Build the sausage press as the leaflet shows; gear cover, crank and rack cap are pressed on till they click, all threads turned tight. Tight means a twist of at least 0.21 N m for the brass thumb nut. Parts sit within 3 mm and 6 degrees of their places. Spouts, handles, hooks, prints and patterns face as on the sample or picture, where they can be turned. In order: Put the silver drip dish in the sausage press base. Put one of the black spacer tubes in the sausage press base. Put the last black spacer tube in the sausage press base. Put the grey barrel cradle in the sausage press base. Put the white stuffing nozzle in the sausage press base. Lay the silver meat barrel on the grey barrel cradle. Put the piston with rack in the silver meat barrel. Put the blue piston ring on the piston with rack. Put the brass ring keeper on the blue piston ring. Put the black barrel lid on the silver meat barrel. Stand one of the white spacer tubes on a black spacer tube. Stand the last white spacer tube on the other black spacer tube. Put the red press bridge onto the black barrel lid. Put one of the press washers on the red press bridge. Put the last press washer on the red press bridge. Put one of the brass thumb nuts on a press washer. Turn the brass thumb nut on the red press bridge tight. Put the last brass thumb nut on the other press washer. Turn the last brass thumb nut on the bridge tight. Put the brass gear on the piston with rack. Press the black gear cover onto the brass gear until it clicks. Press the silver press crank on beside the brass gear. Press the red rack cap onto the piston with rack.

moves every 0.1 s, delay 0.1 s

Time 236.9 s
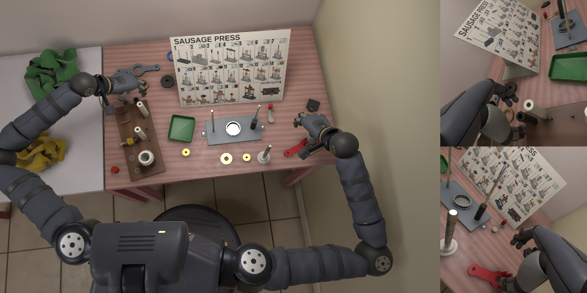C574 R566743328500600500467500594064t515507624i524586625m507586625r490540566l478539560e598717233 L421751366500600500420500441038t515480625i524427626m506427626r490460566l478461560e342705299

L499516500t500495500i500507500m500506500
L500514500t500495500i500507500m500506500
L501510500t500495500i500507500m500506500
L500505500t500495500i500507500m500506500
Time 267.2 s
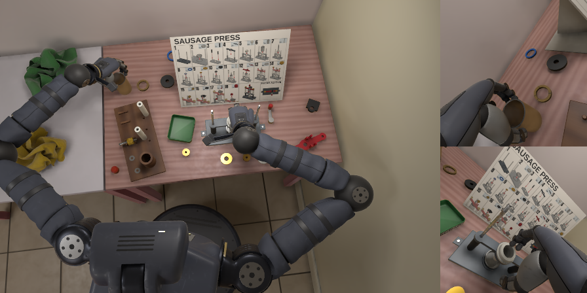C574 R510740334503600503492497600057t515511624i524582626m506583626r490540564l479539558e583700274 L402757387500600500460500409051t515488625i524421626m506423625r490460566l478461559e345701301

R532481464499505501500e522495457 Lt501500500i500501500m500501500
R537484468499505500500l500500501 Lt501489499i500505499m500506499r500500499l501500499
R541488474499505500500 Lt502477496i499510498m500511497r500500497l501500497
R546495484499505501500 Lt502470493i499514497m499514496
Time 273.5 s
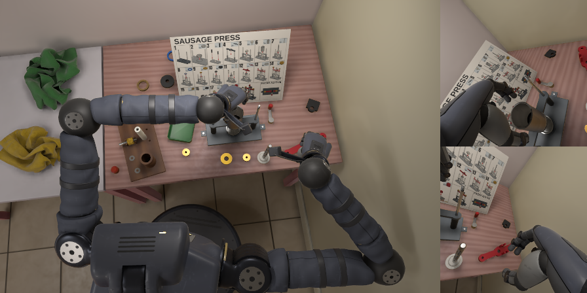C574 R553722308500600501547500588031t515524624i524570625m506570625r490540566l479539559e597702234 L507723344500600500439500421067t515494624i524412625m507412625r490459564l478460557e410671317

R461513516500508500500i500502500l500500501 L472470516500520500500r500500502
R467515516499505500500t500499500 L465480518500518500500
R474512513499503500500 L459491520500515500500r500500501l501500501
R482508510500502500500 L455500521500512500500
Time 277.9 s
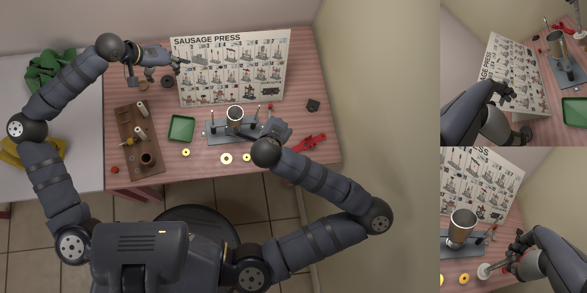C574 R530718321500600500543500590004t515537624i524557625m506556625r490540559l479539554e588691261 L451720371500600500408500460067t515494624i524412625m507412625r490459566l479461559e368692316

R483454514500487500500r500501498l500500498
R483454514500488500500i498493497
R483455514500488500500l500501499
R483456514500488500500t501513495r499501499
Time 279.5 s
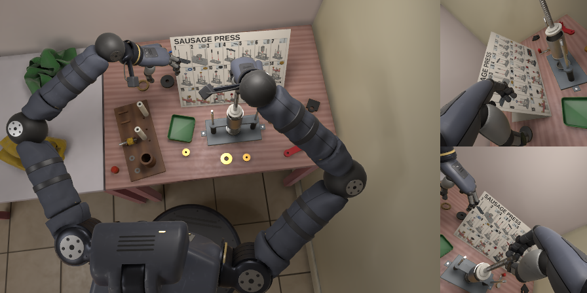C574 R508686343500600500489500599004t515537624i524556625m506555625r490542556l478541551e570678280 L451720371500600500408500460067t515494624i524412625m507412625r490459566l479461559e368692316

R500505499
hold
hold
hold
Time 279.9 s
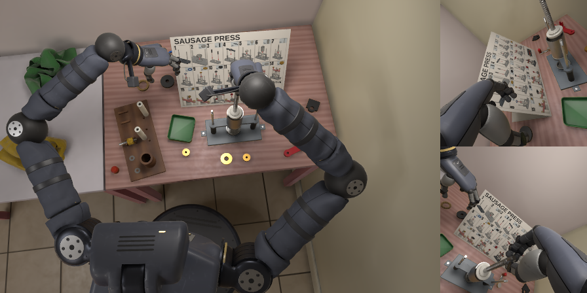C574 R508688343500600500489500599004t515537624i524556625m506555625r490542556l478541551e570679280 L451720371500600500408500460067t515494624i524412625m507412625r490459566l479461559e368692316

R502502502
R503504503
R502506502
R500506501
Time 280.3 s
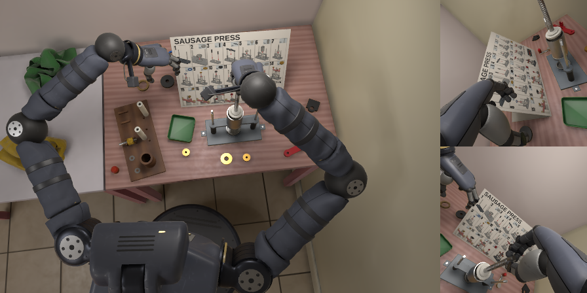C574 R509690344500600500489500599004t515537624i524556625m506555625r490542556l478541551e571680280 L451720371500600500408500460067t515494624i524412625m507412625r490459566l479461559e368692316

R500505500
R500504500
R500503499t500512496r500501499l500501500
hold
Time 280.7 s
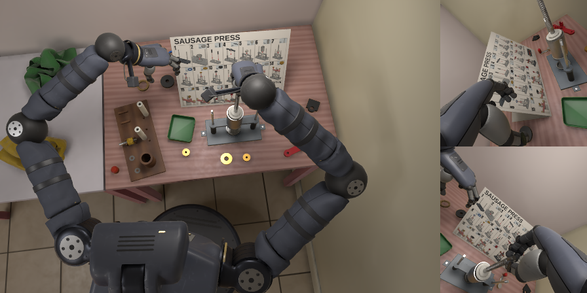C574 R509691344500600500489500599004t515537624i524556625m506555625r490542556l478541551e571681280 L451720371500600500408500460067t515494624i524412625m507412625r490459566l479461559e368692316

hold
hold
R499505499
R499512499
R500518498e506506497
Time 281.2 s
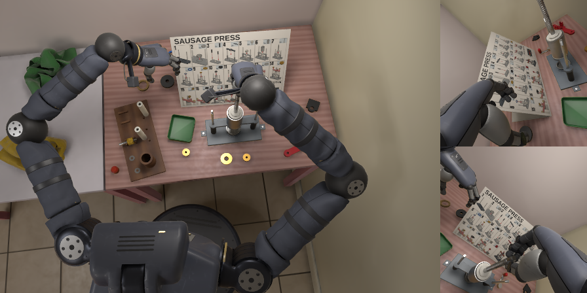C574 R509692344500600500489500599004t515537624i524556625m506555625r490543556l478542551e572682280 L451720371500600500408500460067t515494624i524412625m507412625r490459566l479461559e368692316

R500521497
R499523497
R499522497
R499518498
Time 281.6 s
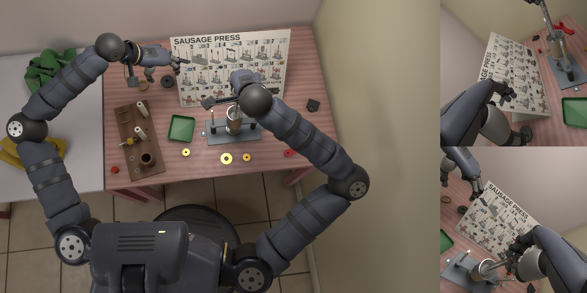C574 R509701343500600500489500599004t515537624i524556625m506555625r490543556l478542551e574685279 L451720371500600500408500460067t515494624i524412625m507412625r490459566l479461559e368692316

R499515498
R499511499
R500507500
R500503500
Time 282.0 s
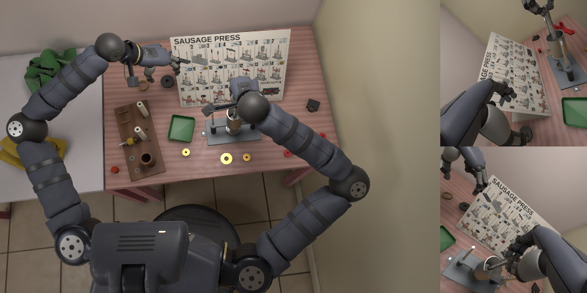C574 R508708343500600500489500599004t515537624i524556625m506555625r490543556l478542551e576689279 L451720371500600500408500460067t515494624i524412625m507412625r490459566l479461559e368692316

hold
R500500499
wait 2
Lt500502500i499497500m499505499
Lt500507501i497491501m498522490
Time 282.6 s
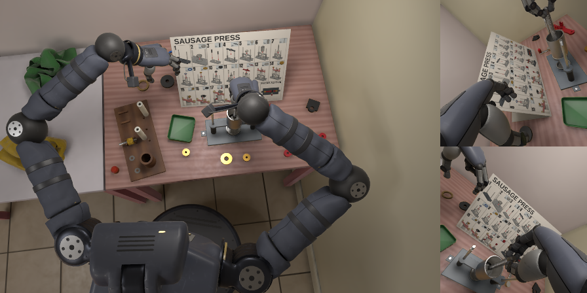C574 R508709342500600500489500599004t515537624i524556625m506555625r490543556l478542551e576689279 L451720371500600500408500460067t515494624i524412625m507412625r490459566l479461559e368692316

Lt500513500i494486500m499537472
Lt500515498i493486498m500536459
Lt500511498m503521462
Lm502507478
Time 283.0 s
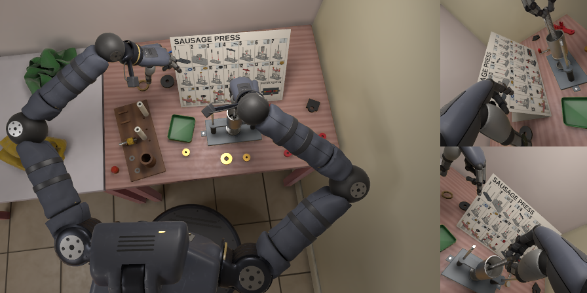C574 R508709342500600500489500599004t515537624i524556625m506555625r490543556l478542551e576689279 L451720371500600500408500460069t515508624i517396625m506453590r490459566l479461559e368692316

Lm500502491
Lm500500496
hold
Lm500500499
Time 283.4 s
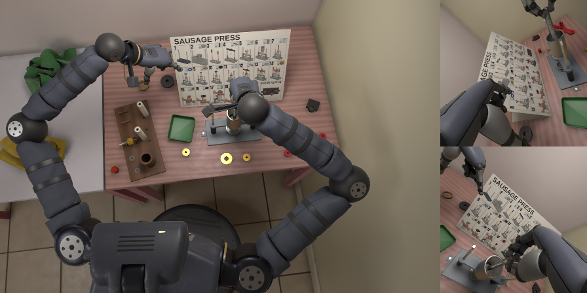C574 R508709342500600500489500599004t515537624i524556625m506555625r490543556l478542551e576689279 L451720371500600500408500460072t515512623i516396624m506456574r490459566l479461559e368692316

Rt499513496
hold
hold
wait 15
Rt499510497i499495499m500495498 L495503504499497499500t500491501i499504501
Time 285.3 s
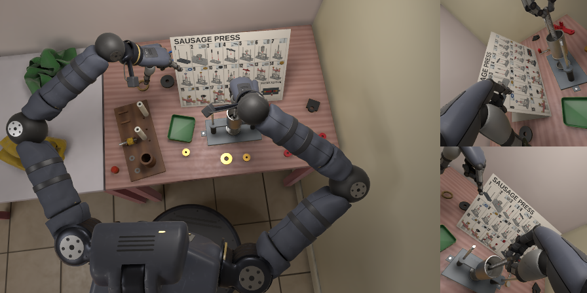C574 R508709342500600500489500599004t515537624i524556625m506555625r490543556l478542551e576689279 L451720371500600500408500460072t515512623i516396624m506456574r490459566l479461559e368692316

Rt500503499i500498499m500498499 L489508509498493497500t500483501i499512501
Rt500499500i500501500m500501500 L479514516497487495500t500484501i500512501e486507494
Rt500498500i500502500m500502500 L472519522496481494500t500487500i500509499e483508492
Rt500497500i500504500m500504500 L471524528495478493500i500509499e485511493
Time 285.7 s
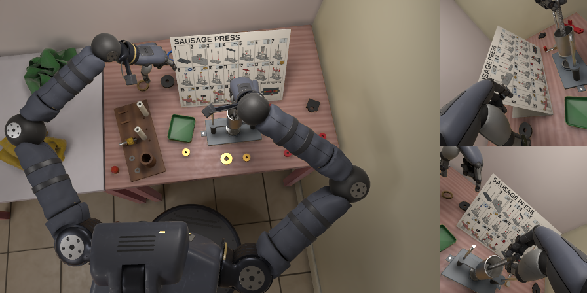C574 R508709342500600500489500599006t515535625i524557625m506556625r490543556l478542551e576689279 L445725376505600497415502448049t515496624i515408626m506456574r490459566l479461559e363695314

R500499500t500496500i500504500m500505500 L474528532495476492500t500493500i500503500
R501493500t500489500i500511500m500512500r500498504l501498503 L483532535495476492500t501484499i501513500m500500498r500500498l500500499
R500486498500499500500t500491500i500509500r500499503l500499503 L493534536495477492500t500496500i500505500m500500499r500501500l500501500
R498480490500494500500r500498507l500499504 L503534537496479493500t500489499i500514499m500500498r500500498l500500499
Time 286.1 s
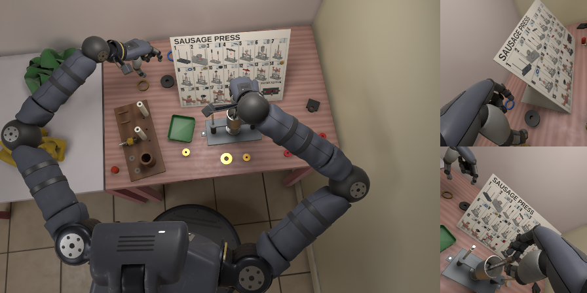C574 R509708342500600500489500599017t515530625i524563625m506562625r490542556l478542551e576689279 L437735388517598493435506424036t515487624i515415625m506456574r490459565l479461559e361700314

R496478480500489500500r500499504l500499502 L510533537496481494500t499508500i499496500m500500501r500500501l500500501
R496482471500486500500l501498504e507493488 L513534536496482494500
R495488465500484500500r500500502 L514534535497482494500
R493494458500483500500r500500502l501499503 L513533535497482495500e535513514
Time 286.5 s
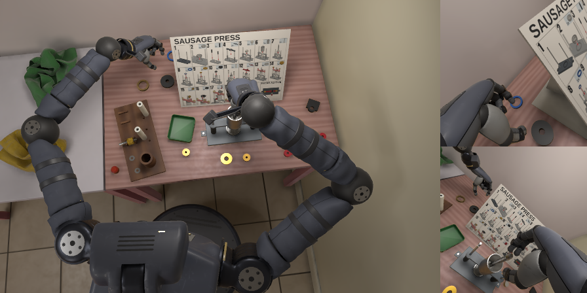C574 R507699333500600500473500596030t514524625i524569625m506570625r490540562l478539557e578686274 L441752406530595492463504407036t515488624i515418625m506456574r490460566l478461559e374708321

R492497453500483500500r500500502 L512531534497482495500e538513514
R492499450500482500500r500500502l500500502 L511527529497484495500
R492500449499482500500r500500502 L510522523498488496500
R492500449499482500500 L507515516499492497500
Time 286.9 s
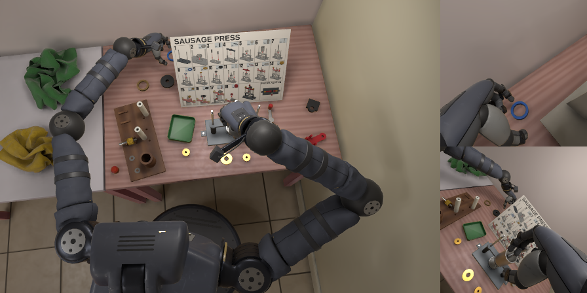C574 R503698313500600501449499586030t514524625i524569625m506570625r490540565l479539559e583688268 L446764419538592495487500401039t515490624i515416625m506456574r490460566l478461559e389714326

R492500451499483500500 L505509510500494498500
R493500457499485500500 L502503505
R494500465499488500500e505500491 L501501502
R496500476499491500500e504499492
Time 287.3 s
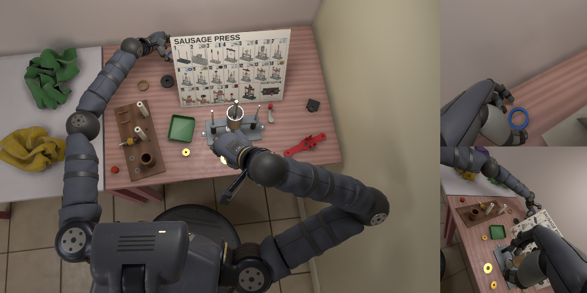C574 R500698294501600501430500572030t514524625i524569625m506570625r490540566l479539560e586689263 L447767423541591498494500400039t515490624i515416625m506456574r490460566l478461559e394716326

R497499485499494501500
R499499493
R500500498
hold
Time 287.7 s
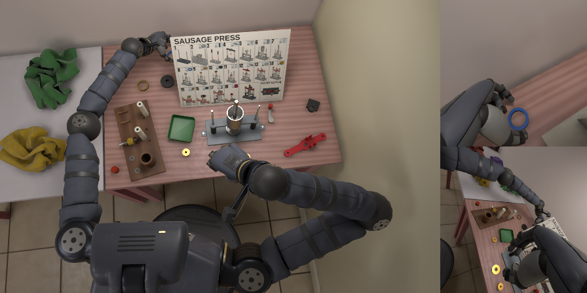C574 R499698288500600500425500566030t514524625i524569625m506570625r490540566l479539560e587688262 L448767423541591498494500400039t515490624i515416625m506456574r490460566l478461559e394717326

hold
R500500500 L500505500
L500511500
L500513500
L499510500
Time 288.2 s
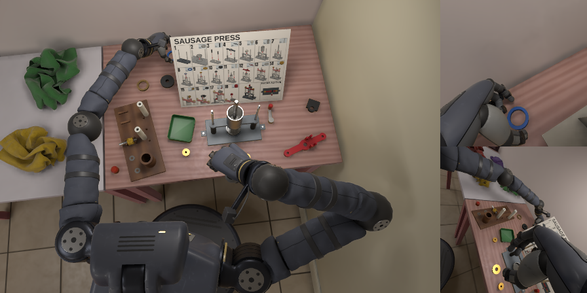C574 R499698288500600500425500567030t514524625i524569625m506570625r490540566l479539560e587689262 L448770423541591498494500400039t515490624i515416625m506456574r490460566l478461559e395718326

L500505500
hold
hold
Lt500500501
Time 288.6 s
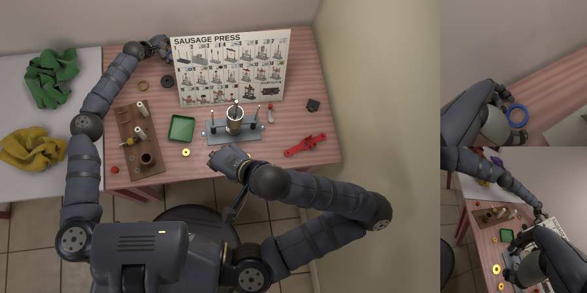C574 R499698288500600500425500567030t514524625i524569625m506570625r490540566l479539560e587689262 L448772423541591498494500400039t515490624i515416625m506456574r490460566l478461559e395719326

Lt500494501i500504500
Lt500488500i500512500
L500501500t501495500i501503500m500500499
Lt500495500i501503500m500500497r500500498l501500498
Lt500496499i501503499r500500497
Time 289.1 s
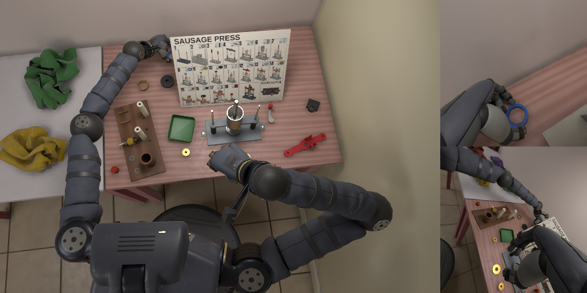C574 R499698288500600500425500567030t514524625i524569625m506570625r490540566l479539560e587689262 L448772423541591498494500400028t515483624i515423625m506456574r490460566l478461559e395719326

Lm500500497r500500497l501500497
Lm500500497r500500497
Lt500497500i500502500r500499498l500499498
Lr500499498
Li500502500
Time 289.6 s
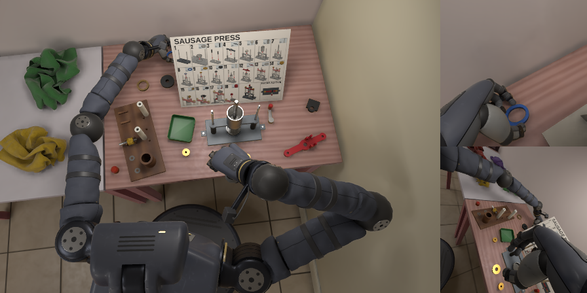C574 R499698288500600500425500567030t514524625i524569625m506570625r490540566l479539560e587689262 L448772423541591498494500400023t516479624i516427625m506456569r490459562l479460556e395719326

Lt500497500i500502500
Lt499497500i500502500
Li500502500
Lt499497500i500502500
Li500502500
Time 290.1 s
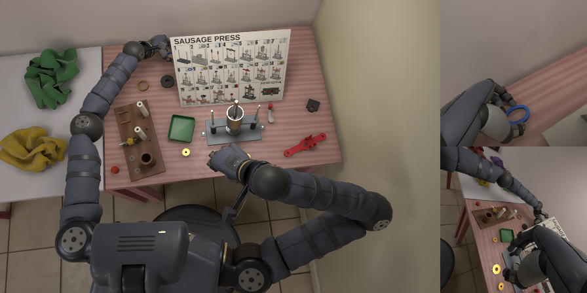C574 R499698288500600500425500567030t514524625i524569625m506570625r490540566l479539560e587689262 L448772423541591498494500400019t516477624i516430625m506456569r490459561l479460555e395719326

L500497499t500497499i500502500
L500491498500501500500t500497499i500502500
L499481493500503500500t500498500
L497473485500506500500t499500500
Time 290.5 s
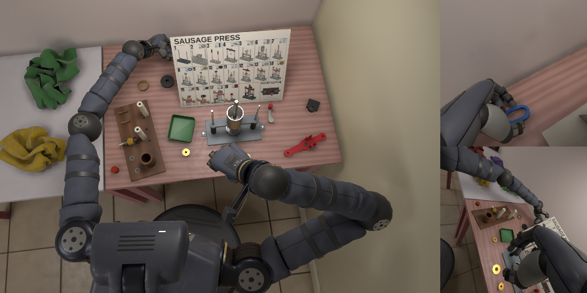C574 R499698288500600500425500567030t514524625i524569625m506570625r490540566l479539560e587689262 L448769422541591497492500400016t516474624i516431625m506456569r490459561l479460555e392717326

L496466477500509500500m500500501r500500501l500500501e467478494
L495462472500512500500e466477491
L495459469499513500500i499500500m500500502r500500502l500501501e469478490
L496458469499513500500l501501501
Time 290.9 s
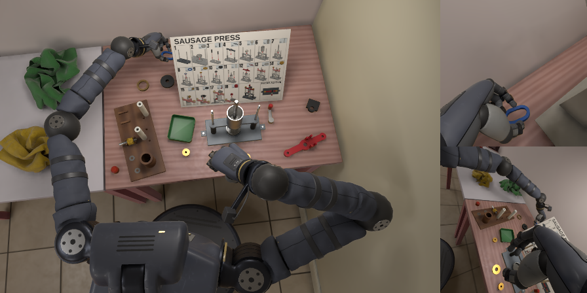C574 R499698288500600500425500567030t514524625i524569625m506570625r490540566l479539560e587688262 L446755412540591492479501402016t515475624i516431625m506456569r490459562l478460556e382710324

L496457469499513500500m500500502
L496457469500513500500
L499458468500513500500r500500501l500500501
L503459467499512500500
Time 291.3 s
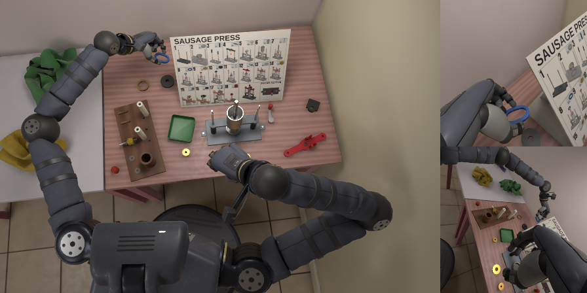C574 R499698288500600500425500567030t514524625i524569625m506570625r490540566l479539560e587689262 L444737399537592485462501408016t515475624i515431625m506457571r490459563l479461557e371703320

L507460467499512500500e491482492
L512462467499512500500m500500501
L519465466499510500500
L525469466500509500500
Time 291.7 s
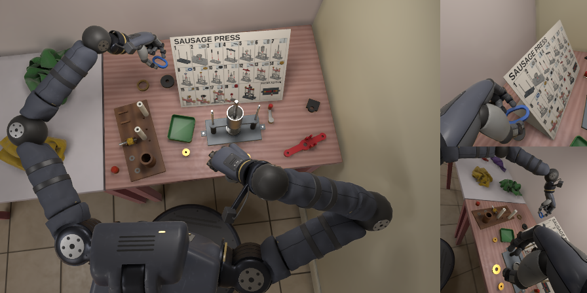C574 R499698288500600500425500567030t514524625i524569625m506570625r490540566l479539560e587689262 L447721384534592478447500416016t515475624i515431625m506457572r490459564l479461558e366696316

L530472468500508499500
L535477470499507499500
L539481471499505500500e516485504
R500500500 L542485472500504500500e519482504
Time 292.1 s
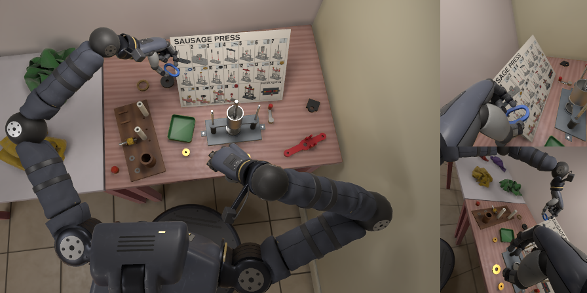C574 R499698288500600500425500567030t514524625i524569625m506570625r490540566l479539560e587689262 L460710370532591474438500422016t515475624i515431625m506457572r490459564l479461558e369691316

L544488474500503500500
L545490476500503500500
L546491477
L546491476500502499500
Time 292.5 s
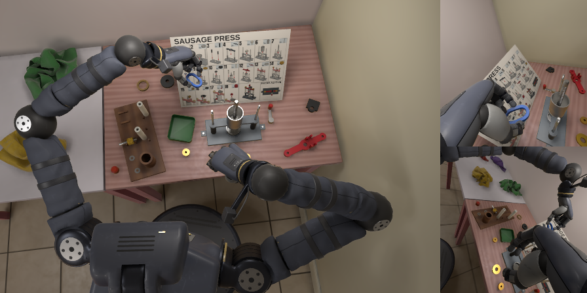C574 R499698288500600500425500567030t514524625i524569625m506570625r490540566l479539560e587688262 L479705359530592473434500425016t515475624i515431625m506457572r490459564l479461558e378685318

L545491476500502499500e530486503
L544492477500502500500e532484501
L540492479
L534494482500501500500
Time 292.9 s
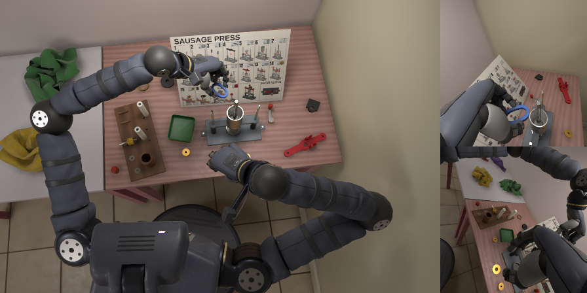C574 R499698288500600500425500567030t514524625i524569625m506570625r490540566l479539560e587688262 L500701348529591472432500427016t515475624i515431625m506457572r490459564l479461558e394678319

L525495487500501499500
L516497492
L509498495
hold
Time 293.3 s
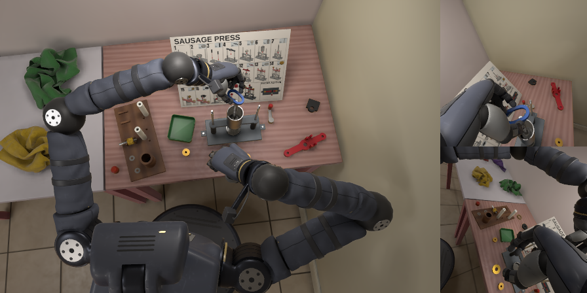C574 R499698288500600500425500567030t514524625i524569625m506570625r490540566l479539560e587688262 L508700343530591472431500427016t515475624i515431625m506457572r490459564l479461558e401676319

hold
hold
hold
hold
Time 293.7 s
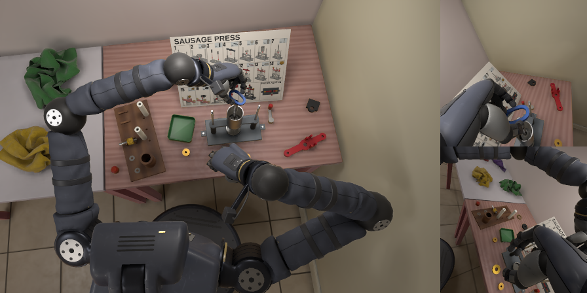C574 R499698288500600500425500567030t514524625i524569625m506570625r490540566l479539560e587688262 L508700343530591472431500427016t515475624i515431625m506457572r490459564l479461558e401676319

hold
L499500500
hold
hold
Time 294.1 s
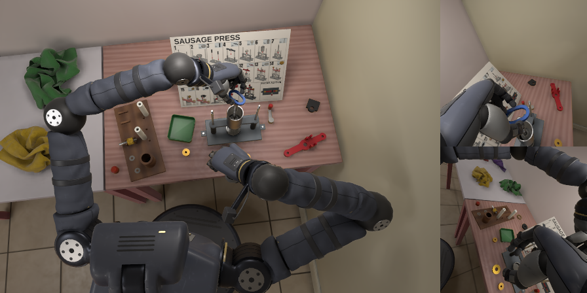C574 R499698288500600500425500567030t514524625i524569625m506570625r490540566l479539560e587688262 L508700343530591472431500427016t515475624i515431625m506457572r490459564l479461558e401676319

L500500500
hold
L500503499
L500509498
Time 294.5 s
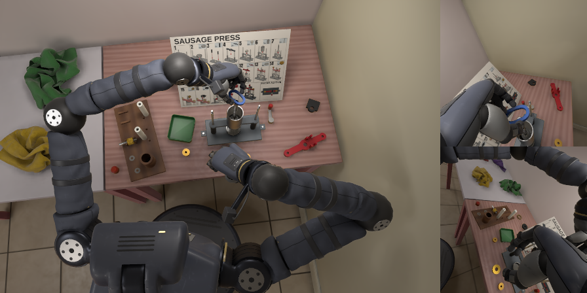C574 R499698288500600500425500567030t514524625i524569625m506570625r490540566l479539560e587688262 L508700343530591472431500427016t515475624i515431625m506457572r490459564l479461558e401676319

L499516498
L499522498e496505502
L500528499
L500532500
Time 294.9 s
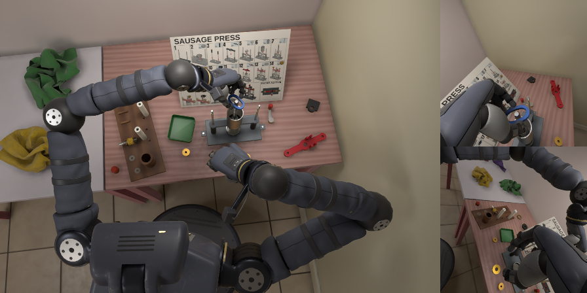C574 R499698288500600500425500567030t514524625i524569625m506570625r490540566l479539560e587689262 L508709343530591472431500427016t515475624i515431625m506457572r490459564l479461558e399679320

L500533500
L500531500
L500526500
L500519500500500501500e499503501
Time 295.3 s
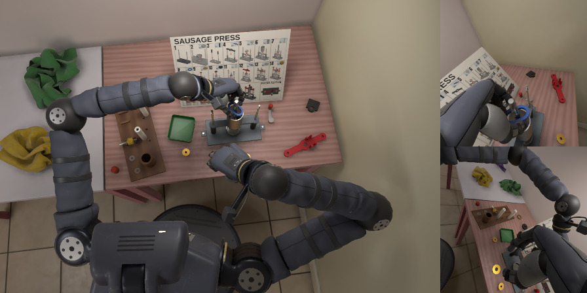C574 R499698288500600500425500567030t514524625i524569625m506570625r490540566l479539560e587688262 L508721343530591472431500427016t515475624i515431625m506457572r490459564l479461558e398684322

L500513500e501502501
L500509500e500503501
L500505500e500503501
Le499500500
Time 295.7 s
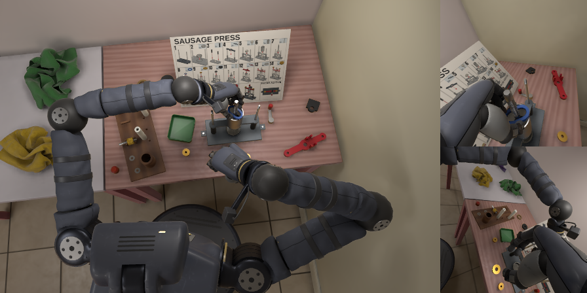C574 R499698288500600500425500567030t514524625i524569625m506570625r490540566l479539560e587688262 L508726343529591472431500427016t515475624i515431625m506457572r490459564l479461558e398686323

L499500500
hold
L500500500
Lt500501500i500499500
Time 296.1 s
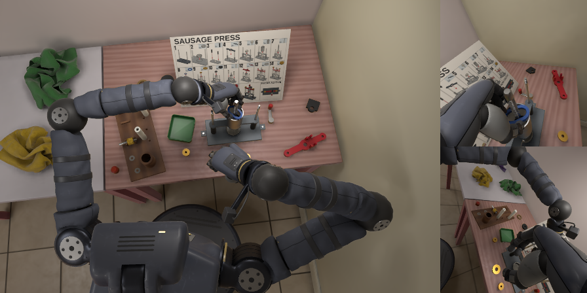C574 R499698288500600500425500567030t514524625i524569625m506570625r490540566l479539560e587688262 L508727343529591472431500427016t515475624i515431625m506457572r490459564l479461558e397686323

Lt500506501i500494501m500500501r500501501l500500501
Lt500511501i500490501m500500502r500500502l500500502
Lt500511500i500490500r500500502
Lt500508500r500500501
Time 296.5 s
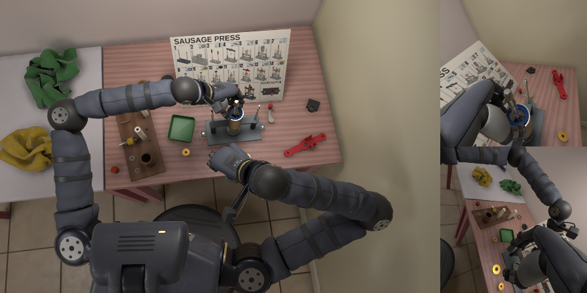C574 R499698288500600500425500567030t514524625i524569625m506570625r490540566l479539560e587688262 L508727343529591472431500427030t515484625i515422626m506457574r490459566l478461559e397686323

hold
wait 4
Rt501499500i500502501m500499499
Rt500492501i498511502m500491494
Rt500479502i496524502m499478478
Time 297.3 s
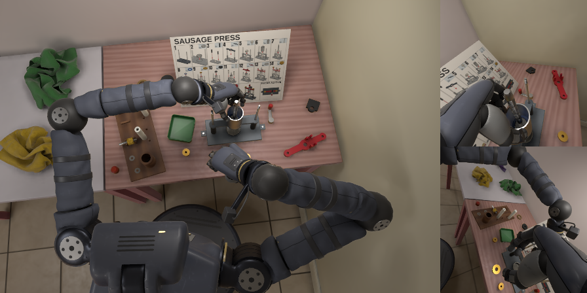C574 R499698288500600500425500567033t515522625i524573626m506567624r490540566l479539560e587688262 L508727343529591472431500427036t515488624i515419625m506457574r490460566l478461560e397686323

Rt500470499i494530498m500478463
Rt501472497i494524496m501485459
Ri495513496m501496473
Rt500492498
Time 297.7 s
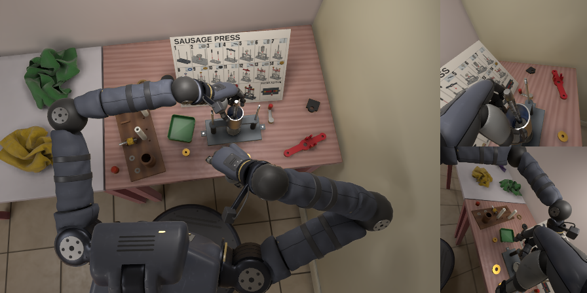C574 R499698288500600500425500567066t515492624i517603625m506544582r490540566l479539560e587688262 L508727343529591472431500427036t515488624i515419625m506457574r490460566l478461560e397686323

Rm500500496
Rm500499498
hold
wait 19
R500507502t500508502i500485502 L500492500
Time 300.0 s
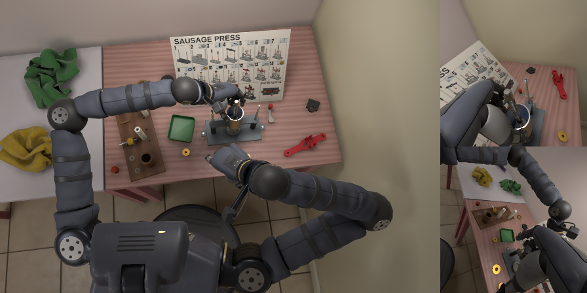C574 R499698288500600500425500567072t515488623i515605624m506543574r490540566l479539560e587688262 L508727343529591472431500427036t515488624i515419625m506457574r490460566l478461560e397686323

R500515505499501501500t500512501i500482497 L500483500
R501527510497502503500t500512501i500484495 L500472500
R502537514496503505500t500510498i500487484 L499466499
R502545516495504506500t500510493i500496492 L496467501502500502500e502483493
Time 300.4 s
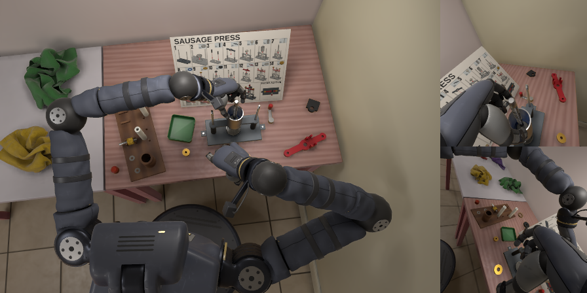C574 R499709292496600496427499569047t515501624i515583618m506543574r490540566l479539560e590695260 L508716343529591472431500427036t515488624i515419625m506457574r490460566l478461560e398682322

R502548517495504506500t500512486i500497492 L492473504503499504500e500482492
R502549518495504505500t501510492i500500501 L483485508504498505500e493488494
R502549518495504505500t500504501i501494497m500500498r500500498l500501498 L473497513504498505500e484495496
R502550519495504506500t500500499i500498498m500501500r499500500l501500500 L463506518505498506500e476500496
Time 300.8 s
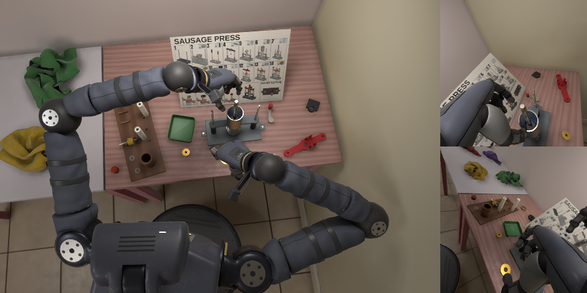C574 R500730299487599489432499573033t516514615i516579612m506543574r490540566l478539559e593707256 L501709346524595478433499426036t515488624i515419625m506457574r490460566l478461560e395677319

R502550519495504506500t500500497i500501500m500501500r500500501 L456509521505498507500e471502495
R502549518495504506500t500503496i500499501m500500499r500500499l501500500 L454510522506498507500e471503495
R502548518495504505500t500501495i500501500m500499500r500500501l500501500 L454510522506498507500e471504494
R502548518496504505500t499501501i500497498r500500499l500500499 L453511522506498507500e472505493
